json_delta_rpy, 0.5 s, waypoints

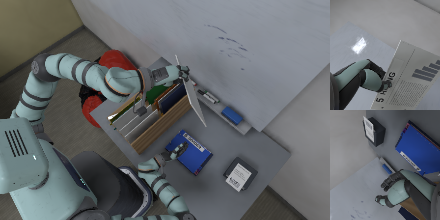R 504 -202 989, 80 -9 59, 57 -15 -81, 22, tips 13 22 104, 17 57 105, 4 56 105. L 564 -136 1373, 61 -10 -79, -70 40 -59, 0, tips 12 -34 104, 17 -45 105, 3 -47 105. Base. Camera 308 -381 1872, 26 37 -89, 73 -68 -8

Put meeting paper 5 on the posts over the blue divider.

{"right": {"position": {"x": 44.5, "y": 4.0, "z": 94.3}, "rotation": {"roll": -9.8, "pitch": -31.4, "yaw": -3.5}, "grip": 0.28, "thumb": {"thumb_x": 0.1, "thumb_y": 0.3, "thumb_z": -0.3}, "index": {"index_x": 0.0, "index_y": 0.7, "index_z": -0.1}, "middle": {"middle_x": 0.2, "middle_y": -0.1, "middle_z": -0.3}}, "left": {"position": {"x": -0.4, "y": -0.1, "z": 0.4}, "rotation": {"roll": -0.1, "pitch": 0.0, "yaw": 0.0}, "thumb": {"thumb_x": 1.0, "thumb_y": -17.1, "thumb_z": -7.0}, "index": {"index_x": -0.6, "index_y": 10.2, "index_z": -4.2}, "middle": {"middle_x": 1.0, "middle_y": 5.9, "middle_z": -2.9}}}
